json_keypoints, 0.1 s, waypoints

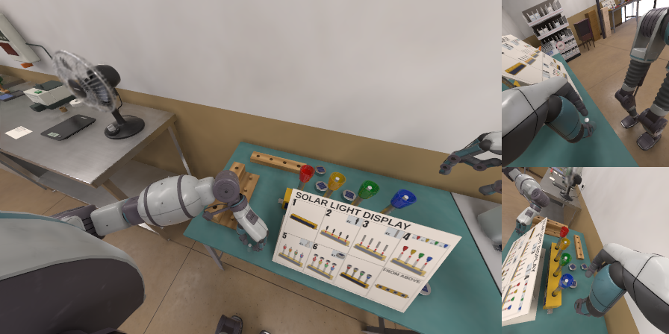R 582 -384 363, 0 0 -100, 48 88 0, 37, tips 21 19 153, 21 97 154, 9 55 92. L 338 96 47, -18 2 -98, 14 99 -1, 9, tips 22 -37 153, 23 -79 155, 8 -54 93. Base. Camera 159 28 691, 62 23 -75, 35 -94 0
{"right": {"points": [581.4, -384.1, 483.5, 568.3, -408.7, 363.4, 595.3, -359.0, 363.6], "thumb": [21.4, 19.0, 153.0], "index": [21.4, 97.4, 154.3], "middle": [8.8, 54.5, 92.4]}, "left": {"points": [358.8, 94.2, 165.6, 339.8, 110.5, 47.3, 335.8, 81.8, 47.6], "thumb": [21.6, -37.0, 153.2], "index": [23.3, -78.7, 154.8], "middle": [8.5, -54.2, 92.8]}, "base": [0.0, 0.0, 0.000]}

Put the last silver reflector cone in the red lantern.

{"right": {"points": [581.1, -384.0, 482.8, 568.2, -408.2, 362.7, 594.7, -359.4, 362.9], "index": [21.3, 97.3, 154.2], "middle": [8.8, 54.5, 92.5]}, "left": {"points": [359.1, 94.3, 161.0, 340.2, 109.6, 42.7, 336.5, 82.9, 42.9], "thumb": [20.6, -37.0, 153.2], "index": [23.3, -79.7, 154.8], "middle": [8.5, -55.2, 92.8]}, "base": [0.0, 0.1, 0.000]}
